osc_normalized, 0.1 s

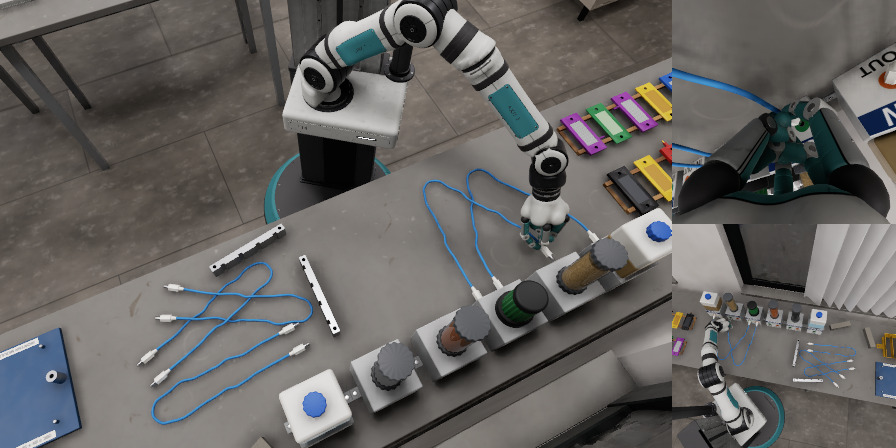R 383 623 48, 40 29 -87, 69 52 50, 21, tips 0 24 108, 7 -1 142, -16 -18 80, 4 -7 126, -11 -3 145. Base. Camera 930 208 1097, -42 -9 -90, -21 98 0

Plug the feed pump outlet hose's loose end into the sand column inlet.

[0.004, 0.006, 0.002, -0.002, 0.010, -0.007, 0.62, 0.000, 0.000, 0.000, 0.000, 0.000, 0.000, 0.000, 0.000, 0.000, 0.000, 0.000, 0.000, 0.000, 0.000, 0.000, 0.000, 0.000, 0.000]
